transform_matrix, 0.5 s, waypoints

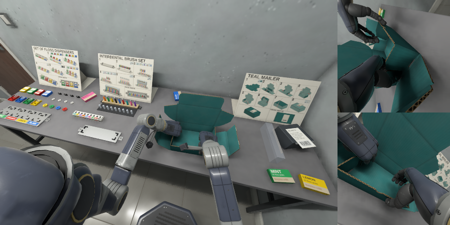R 446 -40 78, 13 1 -99, 99 9 13, 56, tips 15 11 124, 21 81 125, 4 82 126, -12 82 122, -27 81 111. L 512 112 28, 51 2 -86, -5 100 0, 0, tips 15 -42 124, 20 -55 125, 3 -52 126, -12 -50 122, -27 -49 109. Base. Camera 106 23 661, 64 20 -74, 30 -96 0
right matrix: -0.093 0.987 0.133 0.446 0.996 0.093 0.008 -0.040 -0.004 0.133 -0.991 0.078; gripper: 0.056; thumb: 0.015 0.011 0.124; index: 0.021 0.081 0.125; middle: 0.004 0.082 0.126; ring: -0.012 0.082 0.122; little: -0.027 0.081 0.111
left matrix: -0.859 -0.045 0.510 0.512 -0.039 0.999 0.023 0.112 -0.510 0.000 -0.860 0.028; gripper: 0.000; thumb: 0.015 -0.042 0.124; index: 0.020 -0.055 0.125; middle: 0.003 -0.052 0.126; ring: -0.012 -0.050 0.122; little: -0.027 -0.049 0.109
base: 0.000 0.000 0.000

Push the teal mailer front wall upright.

right matrix: -0.093 0.987 0.134 0.452 0.996 0.092 0.009 -0.038 -0.004 0.135 -0.991 0.079; gripper: 0.054; thumb: 0.015 0.013 0.124; little: -0.027 0.084 0.109
left matrix: -0.864 -0.045 0.502 0.512 -0.038 0.999 0.025 0.113 -0.503 0.002 -0.865 0.023; thumb: 0.010 -0.059 0.117; index: 0.020 -0.042 0.120; middle: 0.005 -0.042 0.120; ring: -0.013 -0.049 0.121; little: -0.027 -0.049 0.110
